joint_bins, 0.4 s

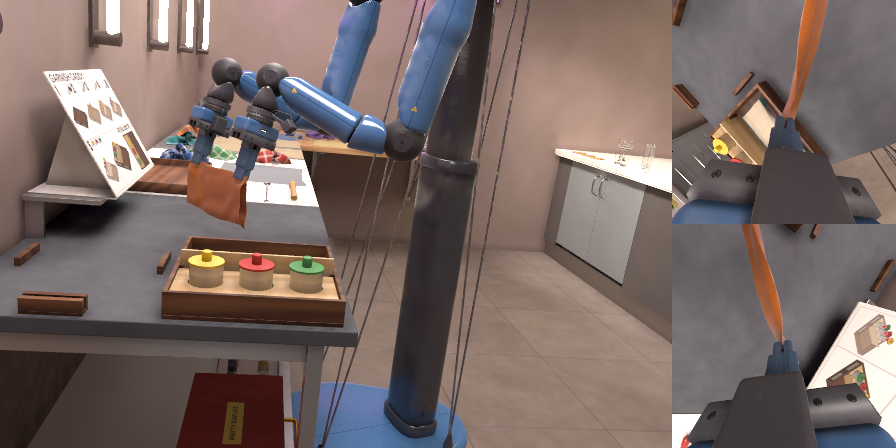R joints -9 7 107 3 -97 -100, 524 -133 1032, 29 10 -95, 90 32 31, 2. L joints -32 5 110 -15 -103 -43, 461 44 1032, 29 11 -95, -90 -32 -31, 2. Torso joints 840. Base. Camera 803 1303 1286, -41 -88 -26, -91 40 10

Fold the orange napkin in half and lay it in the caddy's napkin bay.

128 128 128 128 128 128 8 127 128 128 128 128 128 7 128 128 136 161
